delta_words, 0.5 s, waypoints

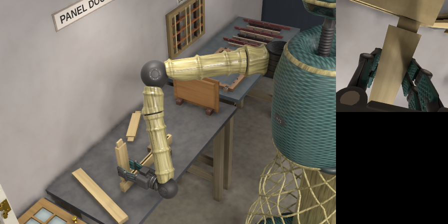R -275 1264 1254, -83 -2 56, -56 1 -83, 49. Base. Camera 1397, -4 61 79, 100 7 0

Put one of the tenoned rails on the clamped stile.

R down 18 away 1 tipnear 1 tipright 1 close 10 B500500500
